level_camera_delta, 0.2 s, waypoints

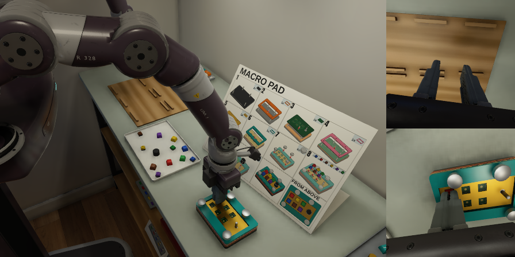R 63 640 503, -1 100 0, 52 1 -85, 3. L -258 563 1086, 0 100 -1, -41 0 91, 36. Base. Camera 683, -1 63 78, 100 1 0

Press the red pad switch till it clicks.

R499513500500500500497 L499500500500501500500 B500500500
